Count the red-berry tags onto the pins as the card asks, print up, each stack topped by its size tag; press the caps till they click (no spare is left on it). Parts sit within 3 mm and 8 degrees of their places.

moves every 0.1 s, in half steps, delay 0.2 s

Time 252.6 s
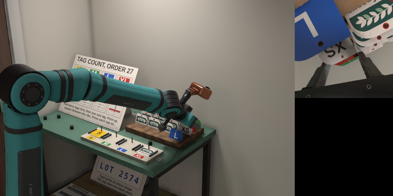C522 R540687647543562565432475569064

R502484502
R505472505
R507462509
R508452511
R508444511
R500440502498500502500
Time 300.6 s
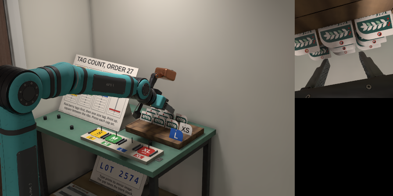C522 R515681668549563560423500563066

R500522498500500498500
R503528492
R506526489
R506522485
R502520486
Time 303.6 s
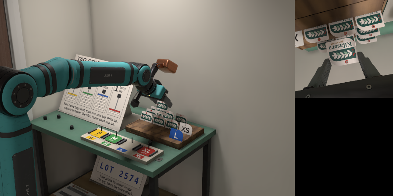C522 R510671658540578548423500563060

R429518410444500546500
R431522410444500546500
R429530408445500544500
R427534408447500544500
R430544412452500539500
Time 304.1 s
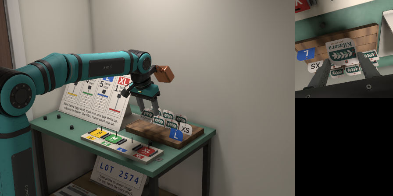C522 R496675640512598515422500563060

R437550422459500532500
R451554438472500522500
R465552454484500514500
R478542472
R488530484
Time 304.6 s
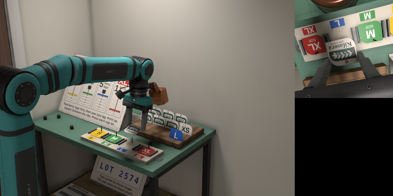C522 R483684624489598486422500563060

hold
hold
hold
hold
R498504498500500502500
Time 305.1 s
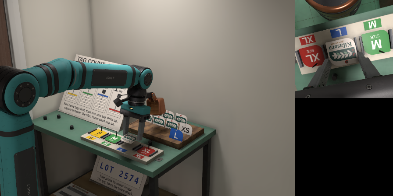C522 R481689622487598484422500563060

R498510498499500504500
R498516498
R500516500
R500512498
R498506498500500500507
R498502498
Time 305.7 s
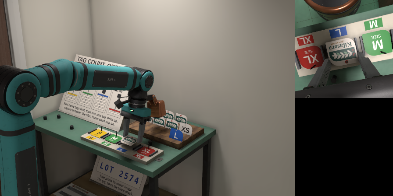C522 R481692622485598484422499563060

hold
hold
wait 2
R504486513502500498500
R512476530507500495500
R522466556518498489500
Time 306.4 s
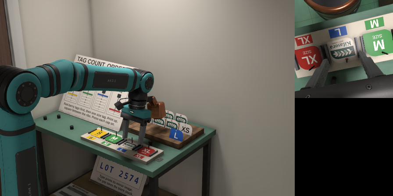C522 R481693622485598484422499563067

R529464575529498480500
R533466590543498472500
R536468597552498467500
R536470597558498464500
R536470595560498463500
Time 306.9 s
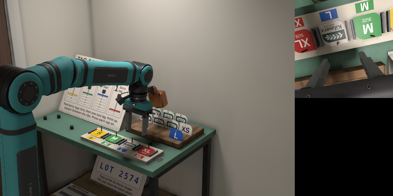C522 R486687635497600501422497562067

R536472595563498461500
R536472595563498461500
R536472595561498461500
R538474597560498463500
R538478597554498466500
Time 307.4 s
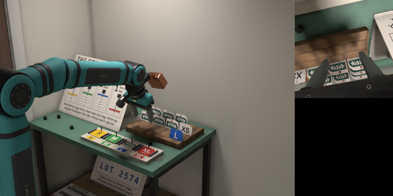C522 R494682655522589541419493558067

R536486595547498471500
R530498581532498479500
R522506566520500487500
R516512543
R508512526
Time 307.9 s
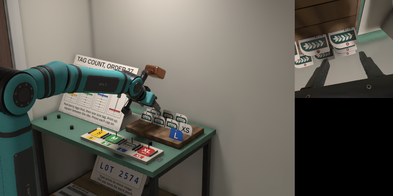C522 R501679675537565566416492554067

hold
hold
R500500500
hold
hold
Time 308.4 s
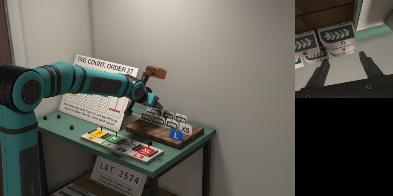C522 R502681679538563568416491554067

hold
R498512498
R497528495
R497536493
R497534491
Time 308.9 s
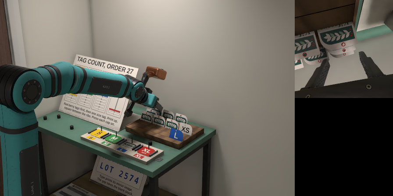C522 R502683679538563568416491554067

R500522486498506498500
R504510484495510493500
R507502483491516491500
R508496485492516489500
R506494489493514491500
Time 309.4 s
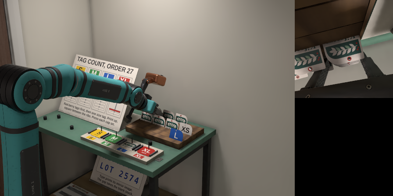C522 R503688677543563565419495558067

R505496493497508493497
R503496496498504498497
R500498498500500500497
R500498498500500500500
R500498498500500500497
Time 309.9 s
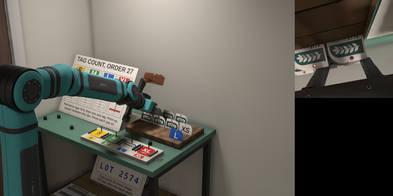C522 R504688676549563560422500563062

hold
R498498498500500500497
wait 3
R500490498
R502482500
R505470505
R507462507
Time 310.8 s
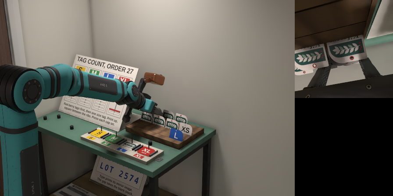C522 R504687676549563561422500563060

R510454512
R511446510
R504440499498500502500
R495438483493500505500
R479448452484500514500
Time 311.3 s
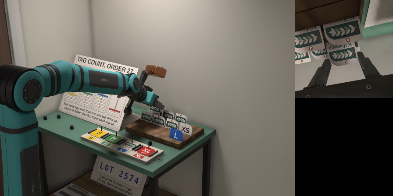C522 R506678678548564560422500563060

R463462427474500522500
R452478406463500531500
R445492396454500537500
R446506393447500540500
R445512394445500544500
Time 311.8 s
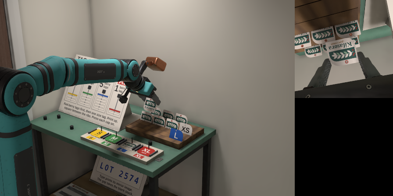C522 R499671664537581546422500563060

R445518394445500544500
R448522393444500546500
R450528389444500546500
R452534389445500544500
R458544394452500539500
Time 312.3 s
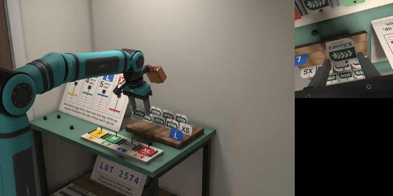C522 R488676642509599511422500563060

R465550401459500532500
R474554419473500520500
R483550439484500512500
R492540462
R497528479
